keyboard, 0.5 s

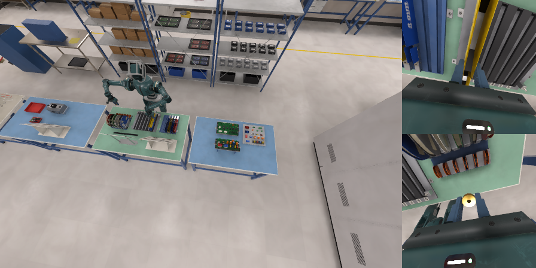R -1226 1582 1208, 0 100 0, -99 0 16, 29. L -705 1652 1022, 0 100 0, -99 0 14, 23. Base. Camera 1799, 0 91 42, 100 0 0

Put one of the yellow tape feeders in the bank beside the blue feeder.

R> x29 L> a61 f53 w6 x22
